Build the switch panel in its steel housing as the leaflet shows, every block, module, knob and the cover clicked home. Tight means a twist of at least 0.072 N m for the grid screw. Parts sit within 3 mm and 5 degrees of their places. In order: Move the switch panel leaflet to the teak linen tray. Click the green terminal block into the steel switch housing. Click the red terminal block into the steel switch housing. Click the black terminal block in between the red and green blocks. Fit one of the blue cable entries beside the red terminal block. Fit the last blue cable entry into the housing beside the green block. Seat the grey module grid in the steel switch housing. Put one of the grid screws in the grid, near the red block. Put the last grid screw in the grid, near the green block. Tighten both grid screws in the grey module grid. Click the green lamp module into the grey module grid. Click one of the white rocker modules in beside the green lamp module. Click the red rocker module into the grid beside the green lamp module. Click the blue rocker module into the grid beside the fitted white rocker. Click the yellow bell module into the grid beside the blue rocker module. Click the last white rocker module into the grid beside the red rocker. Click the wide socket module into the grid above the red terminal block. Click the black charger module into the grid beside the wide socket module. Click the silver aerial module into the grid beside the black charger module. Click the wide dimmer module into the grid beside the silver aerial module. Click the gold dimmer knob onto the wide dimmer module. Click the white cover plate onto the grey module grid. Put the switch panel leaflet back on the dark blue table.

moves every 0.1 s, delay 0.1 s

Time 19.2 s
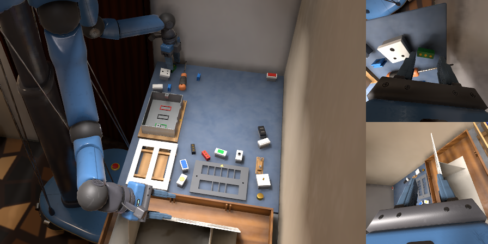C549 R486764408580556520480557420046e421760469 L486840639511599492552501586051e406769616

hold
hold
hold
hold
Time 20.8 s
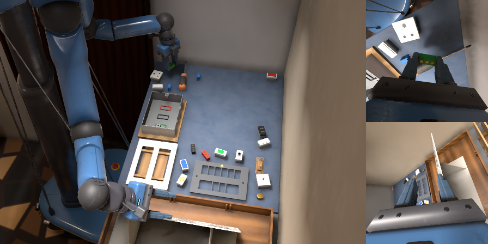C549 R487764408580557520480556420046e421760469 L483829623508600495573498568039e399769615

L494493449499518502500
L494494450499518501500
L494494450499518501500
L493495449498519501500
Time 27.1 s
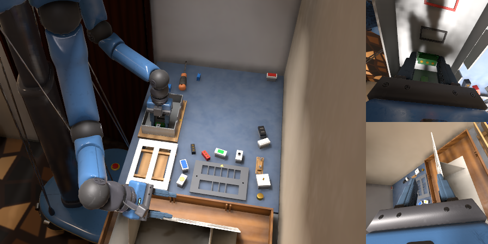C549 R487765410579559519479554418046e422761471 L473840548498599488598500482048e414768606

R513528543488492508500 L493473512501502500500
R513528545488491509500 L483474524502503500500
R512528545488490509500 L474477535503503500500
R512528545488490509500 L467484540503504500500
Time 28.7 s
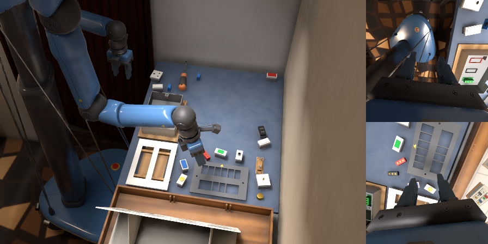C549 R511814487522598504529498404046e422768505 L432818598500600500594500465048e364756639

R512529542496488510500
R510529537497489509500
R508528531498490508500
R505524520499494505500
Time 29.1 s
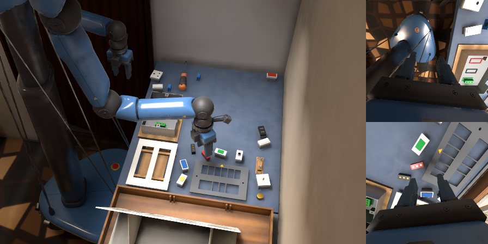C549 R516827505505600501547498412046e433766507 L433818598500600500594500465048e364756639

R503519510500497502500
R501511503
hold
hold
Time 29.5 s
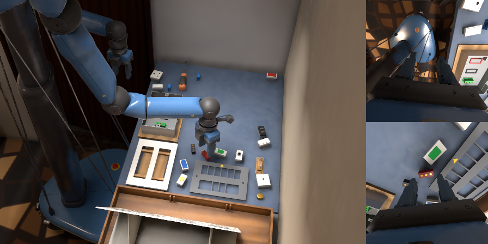C549 R518835511500600499553500415046e439765509 L433818598500600500594500465048e364756639

hold
hold
R502513503500501500500
R504523504500502500500
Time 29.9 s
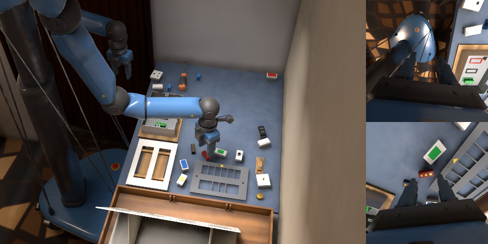C549 R518835511500600500552500415046e439765508 L432818598500600500594500465048e364756639

R503523503
R501518501
R500512500500500500500
R500507500
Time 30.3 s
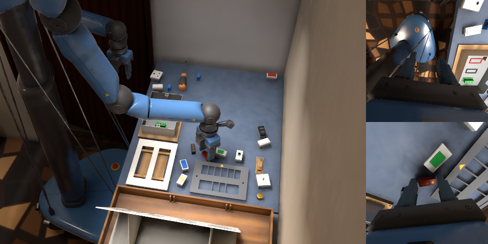C549 R519844512500600500551500414046e442764509 L433818598500600500594500465048e364756639

R499506500
hold
hold
R499504499500500500484
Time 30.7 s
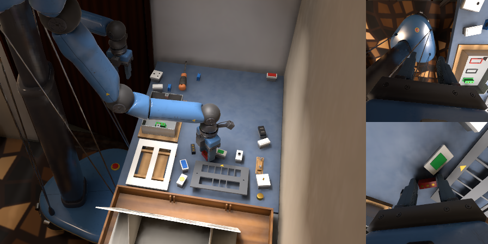C549 R519844512500600499551499414045e443763509 L432818598500600500594500465048e364756639

hold
hold
hold
hold
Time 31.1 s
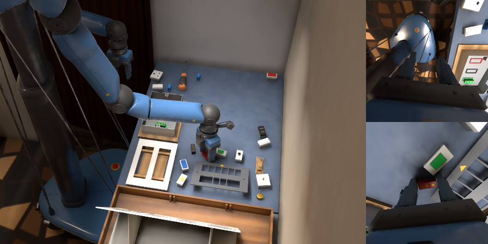C549 R519845512500600499551499414040e443763509 L432818598500600500594500465048e364756639

R499503500501500501500
hold
hold
R496493502500499500500
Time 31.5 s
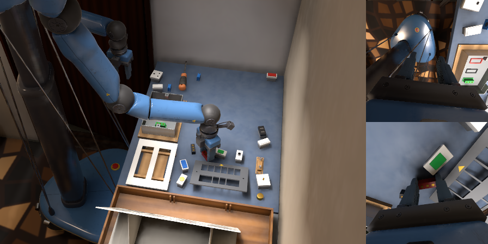C549 R519845512500600499551500414039e443763509 L432818598500600500594500465048e364756639

R491482506500497500500
R482476516500493501500
R473475526500489501500
R470476534499486501500
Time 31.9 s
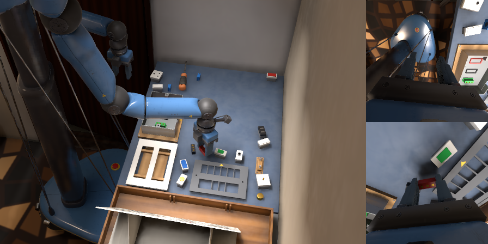C549 R515838515500600499556500417039e437765510 L433818598500600500594500465048e364756639

R471477539499484501500
R472480542500483501500
R472484543501483501500
R471488544501483501500
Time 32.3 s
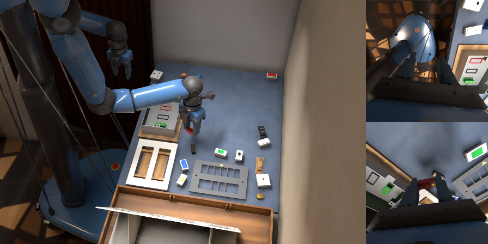C549 R503827532500600498573499432039e426768512 L432818598500600500594500465048e364756639

R469491544500483501500
R469497544500482501500
R469504544501482501500
R472513544501483501500
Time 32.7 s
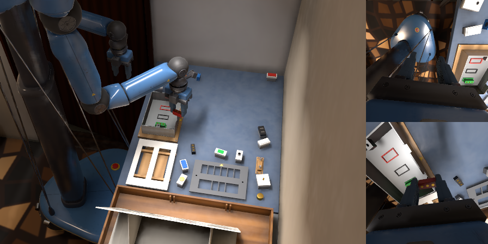C549 R490823551500600498589499454039e421768513 L432818598500600500594500465048e364756639

R476520543501483500500
R482525539501486500500
R488527531502489500500
R493525519502493500500
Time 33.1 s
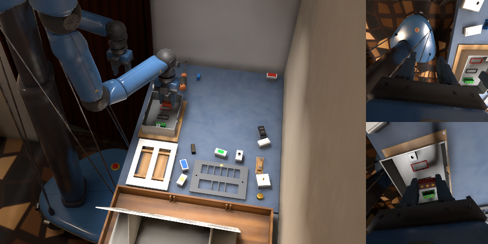C549 R480829568500600498597500474039e421768516 L432818598500600500594500465048e364756639

R497520508
R499512502
hold
hold
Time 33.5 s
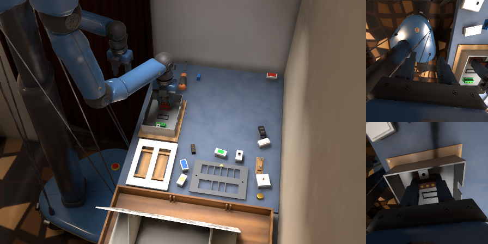C549 R478839575500600500598500482039e423768519 L432818598500600500594500465048e364756639

hold
hold
R500503500
R500504500
R500505500
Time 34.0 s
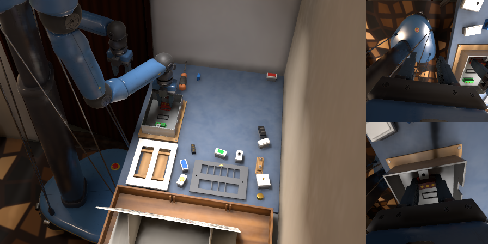C549 R478839575500600500598500482039e423768519 L432818598500600500594500465048e364756639

R500506500
R500506500
R500505500
R500506500
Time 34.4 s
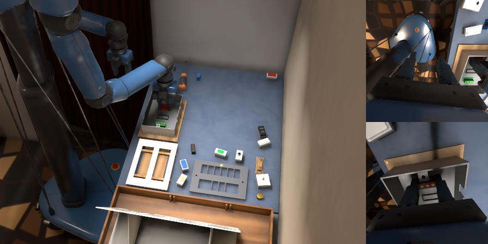C549 R478841575500600500598500482039e423767519 L432818598500600500594500465048e364756639

R500508500
R500510500
R500511500
R501502500
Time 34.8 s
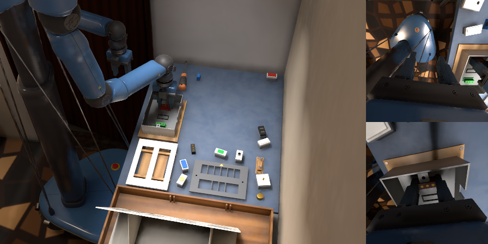C549 R478841575501600500598499482039e423767519 L432818598500600500594500465048e364756639

hold
hold
hold
hold
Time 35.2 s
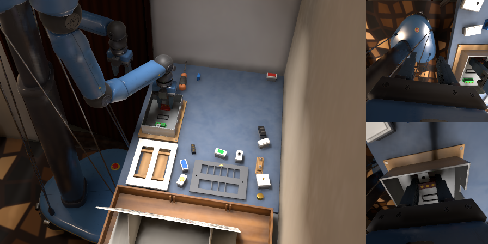C549 R478841575501600500598499482039e423768519 L432818598500600500594500465048e364756639

R501502500500500501500
R500502500500500501510
R500503500500500501509
hold
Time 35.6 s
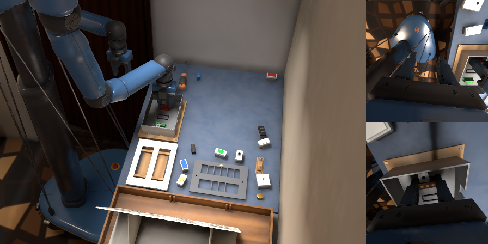C549 R478841575501600500598499482039e423767519 L432818598500600500594500465048e364756639

R500504500
hold
hold
hold
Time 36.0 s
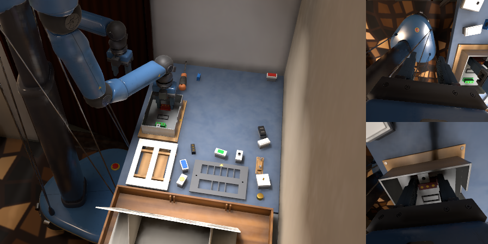C549 R478842575500600500598499482048e423767519 L432818598500600500594500465048e364756639

hold
hold
hold
R500488500
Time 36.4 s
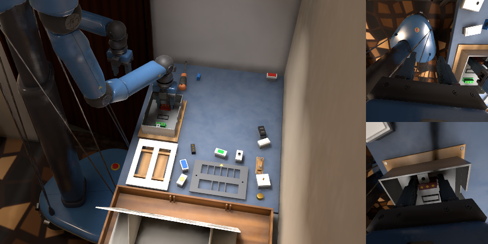C549 R478842575500600500598500482048e423767519 L432818598500600500594500465048e364756639

R501475499
R502472492500499500500
R505474483500498500479
R512478468499496500500
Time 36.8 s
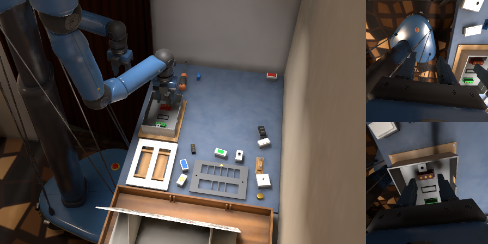C549 R478831573500600500599500483048e422768518 L432818598500600500594500465048e364756639

R519484455499494500500
R524491449500493501500
R527497448500493500500
R528502448499493500500
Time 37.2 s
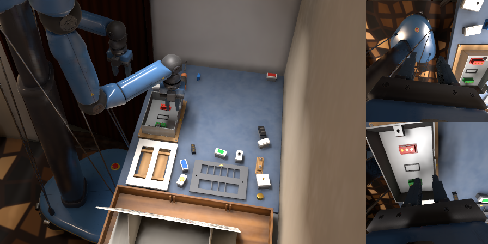C549 R486825556500600500600500491027e419768512 L432818598500600500594500465048e364756639

R528504449499493500500
R528507449500493500500
R527511450499493500500
R524514455499494499500
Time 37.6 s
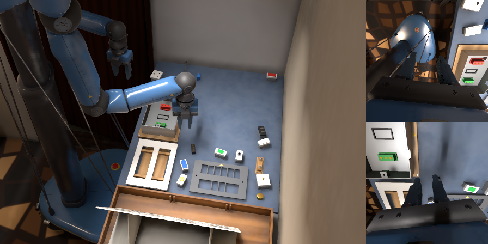C549 R499826531499600501600501503027e421768510 L432818598500600500594500465048e364756639

R520516464499495499500
R512518477
R506517490
R501511497
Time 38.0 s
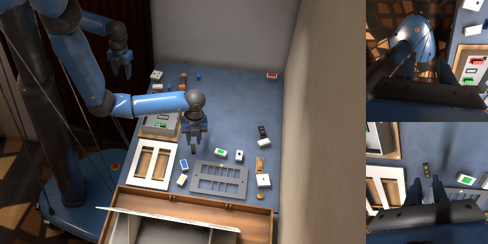C549 R506833518500600500600500508027e427768509 L433818598500600500594500465048e364756639

hold
R500502500500499500500
hold
hold
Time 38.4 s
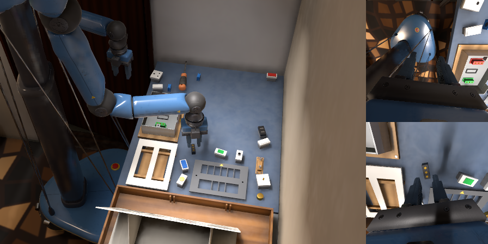C549 R506835517500600500600500509027e427768509 L432818598500600500594500465048e364756639

R500501500
R500503501
R499512504
R498521507
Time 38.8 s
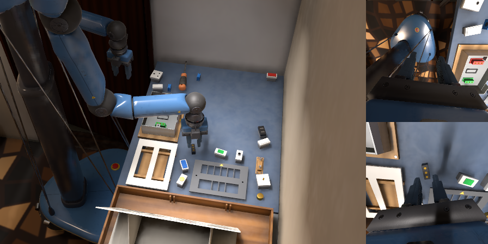C549 R506836518500600500600500509027e427768509 L432818598500600500594500465048e364756639

R499522505
R500518502
R500512500500499499500
R500508500
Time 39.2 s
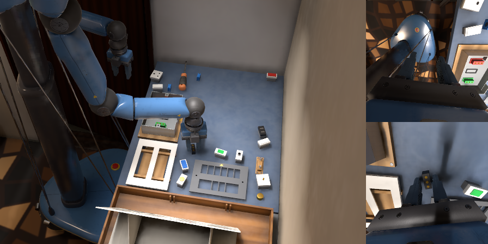C549 R505844519500600500600500510027e428767510 L432818598500600500594500465048e364756639

hold
hold
R500501500500500500473
hold
hold
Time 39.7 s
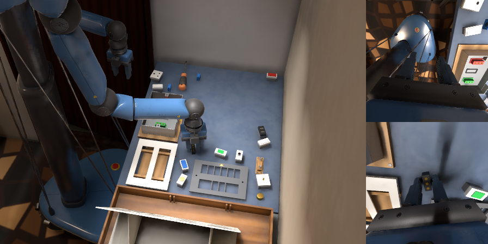C549 R505845519500600500599500510027e428767510 L432818598500600500594500465048e364756639

hold
hold
hold
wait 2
R498490502500498500500
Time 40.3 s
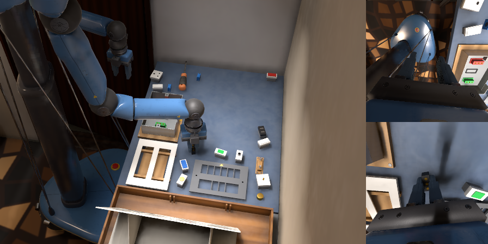C549 R505845519500600500599500510015e429767510 L432818598500600500594500465048e364756639

R496478506500495500500
R491473513501488500500
R486472521501481501500
R483473525500478501500
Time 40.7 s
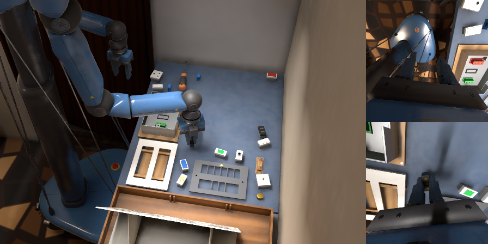C549 R504837522501600500598499520015e425768510 L433818598500600500594500465048e364756639

R482476526500477500500
R480481527500476500500
R478486527500475501500
R476491528500475501500
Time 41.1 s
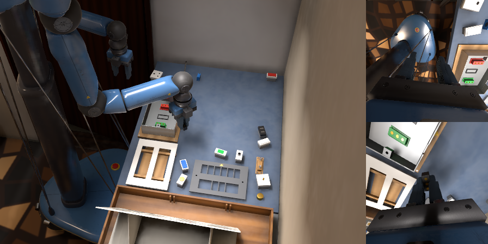C549 R494825535501600500583499556015e419769510 L432818598500600500594500465048e364756639

R475497529501475500500
R475503529501474500500
R476509528500474501500
R478515527500476501500
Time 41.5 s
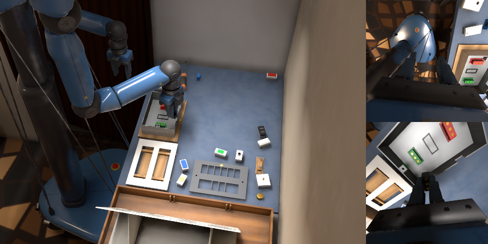C549 R484824548500600500555500584015e414769509 L432818598500600500594500465048e364756639

R481520526500477500500
R485524523500479500500
R489525519501483500500
R494523511501491500500
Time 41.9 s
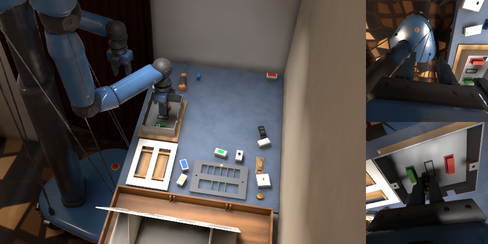C549 R476833559500600499524501597015e414769509 L432818598500600500594500465048e364756639

R498519503501497500500
R500511500
R500504500500500500500
hold
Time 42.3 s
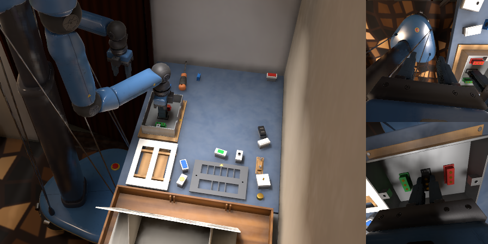C549 R475839561500600500519500598015e414769510 L432818598500600500594500465048e364756639

hold
R500502500
R500503500
R500505500
R500505500
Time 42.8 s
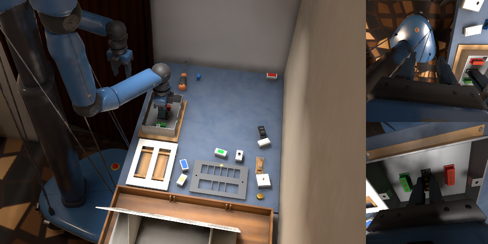C549 R475839561500600500519500598015e415769510 L432818598500600500594500465048e364756639

R500505501
R500506501
R500506500
R500507500
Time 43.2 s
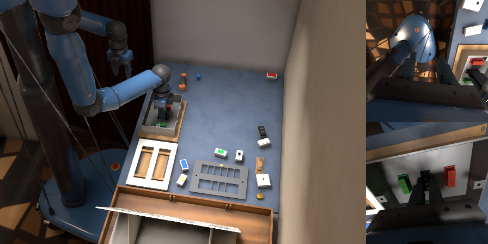C549 R475841561500600500519500598015e415769510 L432818598500600500594500465048e364756639

R500509499
R500510499
R499512500
R500502500
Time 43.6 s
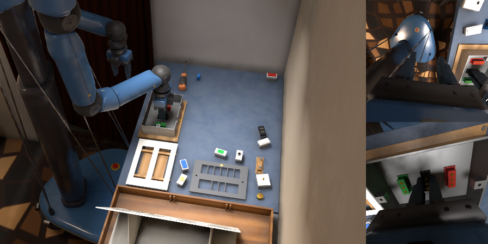C549 R475842561500600500519500598015e415769511 L432818598500600500594500465048e364756639

hold
hold
hold
hold
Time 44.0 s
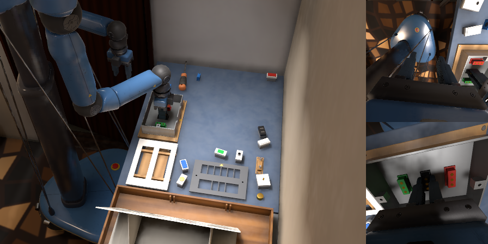C549 R475842561500600500519500598015e415769510 L433818598500600500594500465048e364756639

hold
R500503500500500500510
R499503500500500500509
hold
R499504500
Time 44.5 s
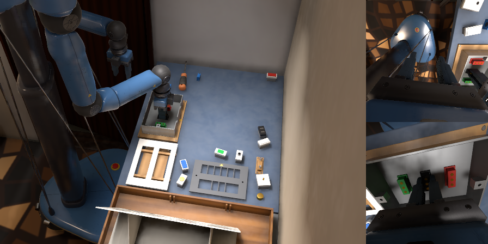C549 R475842561500600500519500598015e415769510 L432818598500600500594500465048e364756639

R500503500
hold
hold
hold
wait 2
